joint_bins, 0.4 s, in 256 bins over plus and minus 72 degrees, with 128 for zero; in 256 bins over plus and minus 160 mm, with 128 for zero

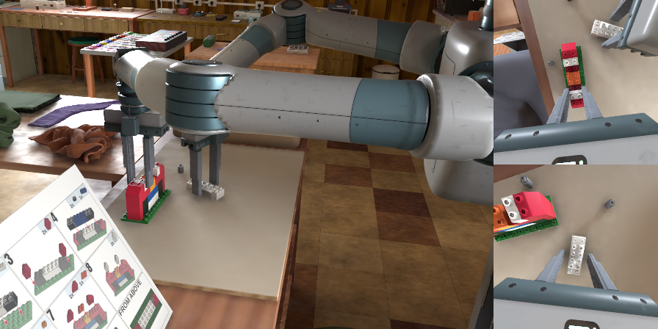R joints 97 19 -112 92 -84 70 89, 625 -63 34, 1 1 -100, -32 -95 -1, 58. L joints 92 15 -97 67 94 -85 -34, 729 79 95, 0 0 -100, -100 -8 0, 30. Torso joints 631. Base. Camera 254 974 580, 23 -89 -41, -96 -26 3

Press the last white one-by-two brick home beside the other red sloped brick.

128 128 128 129 128 128 129 116 129 128 129 129 128 127 129 41 128 128 128 128
